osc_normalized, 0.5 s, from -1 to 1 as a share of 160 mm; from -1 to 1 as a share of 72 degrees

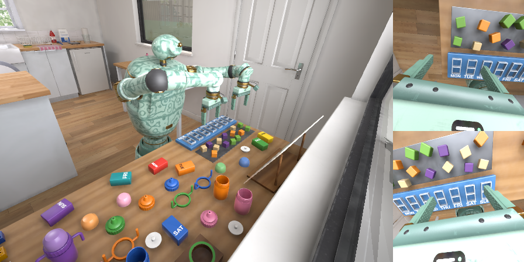R 476 16 950, 0 0 -100, 0 -100 0, 110. L 496 287 948, 0 0 -100, -18 -98 0, 110. Base. Camera 991 -730 1411, -54 66 -51, 76 65 4

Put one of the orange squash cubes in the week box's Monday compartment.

[0.000, 0.003, -0.006, 0.000, 0.000, 0.000, -1.00, 0.003, 0.001, -0.009, 0.000, 0.000, 0.000, -1.00, -0.002, 0.001, 0.000]
